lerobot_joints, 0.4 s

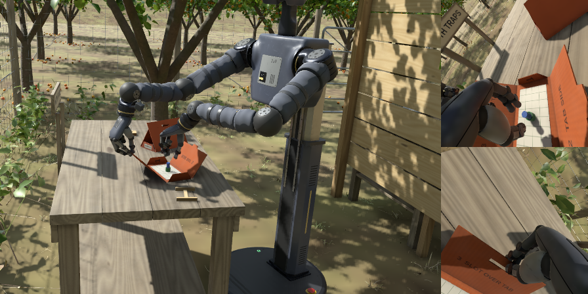R joints 59 7 -42 49 35 -88 24, 648 -117 97, -46 -1 -89, 89 2 -46, 0, tips 14 38 125, 24 51 126, 6 52 124, -10 40 63, -21 39 57. L joints 59 17 -84 93 46 -51 16, 488 -93 77, 7 1 -100, -45 89 -3, 26, tips 15 -26 124, 24 -68 126, 7 -67 125, -10 -41 64, -22 -40 58. Torso joints 756. Base. Camera 1237 1400 616, -52 -80 -29, -85 53 7
{"right_j1.pos": 58.8, "right_j2.pos": 7.0, "right_j3.pos": -41.8, "right_j4.pos": 49.1, "right_j5.pos": 34.6, "right_j6.pos": -87.7, "right_j7.pos": 23.6, "right_grip.pos": 0, "right_thumb_x.pos": 14.4, "right_thumb_y.pos": 37.7, "right_thumb_z.pos": 125.2, "right_index_x.pos": 24.0, "right_index_y.pos": 51.3, "right_index_z.pos": 125.9, "right_middle_x.pos": 6.2, "right_middle_y.pos": 52.4, "right_middle_z.pos": 124.0, "right_ring_x.pos": -9.5, "right_ring_y.pos": 40.4, "right_ring_z.pos": 62.6, "right_little_x.pos": -20.8, "right_little_y.pos": 39.3, "right_little_z.pos": 56.8, "left_j1.pos": 58.6, "left_j2.pos": 16.8, "left_j3.pos": -84.1, "left_j4.pos": 93.4, "left_j5.pos": 46.3, "left_j6.pos": -51.5, "left_j7.pos": 15.9, "left_grip.pos": 27, "left_thumb_x.pos": 14.7, "left_thumb_y.pos": -26.2, "left_thumb_z.pos": 124.4, "left_index_x.pos": 23.7, "left_index_y.pos": -67.7, "left_index_z.pos": 125.7, "left_middle_x.pos": 6.6, "left_middle_y.pos": -66.9, "left_middle_z.pos": 125.1, "left_ring_x.pos": -10.2, "left_ring_y.pos": -40.6, "left_ring_z.pos": 63.8, "left_little_x.pos": -21.8, "left_little_y.pos": -40.1, "left_little_z.pos": 58.2, "t1.pos": 755.5, "forward.pos": 0.0, "left.pos": 0.0, "turn_left.pos": 0.0}

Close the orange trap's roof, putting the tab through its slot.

{"right_j1.pos": 58.7, "right_j2.pos": 7.1, "right_j3.pos": -41.7, "right_j4.pos": 49.4, "right_j5.pos": 34.7, "right_j6.pos": -87.6, "right_j7.pos": 23.5, "right_grip.pos": 0, "right_thumb_x.pos": 16.2, "right_thumb_y.pos": 49.6, "right_thumb_z.pos": 121.8, "right_index_x.pos": 23.1, "right_index_y.pos": 48.2, "right_index_z.pos": 124.9, "right_middle_x.pos": 6.1, "right_middle_y.pos": 51.4, "right_middle_z.pos": 123.6, "right_ring_x.pos": -9.5, "right_ring_y.pos": 40.4, "right_ring_z.pos": 58.0, "right_little_x.pos": -20.8, "right_little_y.pos": 39.9, "right_little_z.pos": 53.5, "left_j1.pos": 55.5, "left_j2.pos": 29.0, "left_j3.pos": -83.0, "left_j4.pos": 111.5, "left_j5.pos": 35.2, "left_j6.pos": -49.4, "left_j7.pos": 18.6, "left_grip.pos": 13, "left_thumb_x.pos": 14.8, "left_thumb_y.pos": -33.0, "left_thumb_z.pos": 124.4, "left_index_x.pos": 23.8, "left_index_y.pos": -57.1, "left_index_z.pos": 125.9, "left_middle_x.pos": 6.5, "left_middle_y.pos": -59.0, "left_middle_z.pos": 125.2, "left_ring_x.pos": -10.2, "left_ring_y.pos": -40.6, "left_ring_z.pos": 66.2, "left_little_x.pos": -20.8, "left_little_y.pos": -39.1, "left_little_z.pos": 59.8, "t1.pos": 755.5, "forward.pos": 0.0, "left.pos": 0.0, "turn_left.pos": 0.0}
